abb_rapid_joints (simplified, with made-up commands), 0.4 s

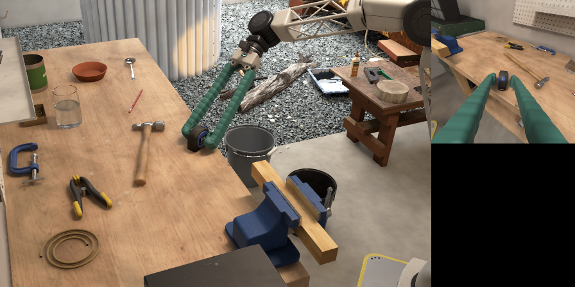R joints 13 17 95 56 75 73, 872 153 914, 21 78 -60, 96 -26 0, 60. Torso joints 26. Camera 334 1344 1749, 32 -77 -55, -92 -39 2
MoveAbsJ [12.8,17.0,95.3,56.2,75.1,73.1], v10, fine, tool0;
g_MoveTo 59.9;
Set_torso [26.2];

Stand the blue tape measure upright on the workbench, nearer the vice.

g_MoveTo 20.0;
